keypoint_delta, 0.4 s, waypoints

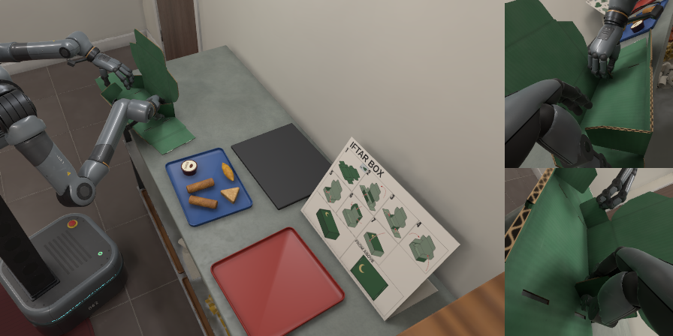R -353 1108 1327, 39 86 34, -32 -21 92, 0, tips 18 44 120, 25 59 124, 6 58 123, -13 57 121. L -541 1060 1457, 23 97 -10, -94 24 24, 82, tips 17 3 125, 28 -95 125, 6 -97 125, -17 -94 121. Base. Camera 1128, 0 73 69, 100 0 0

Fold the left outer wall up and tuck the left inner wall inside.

R502514501498502494498503494t500506498i499492497m500498499r500497499 L515503509512494509467508485t500490499i499508500m500510500r500508500 B500500500
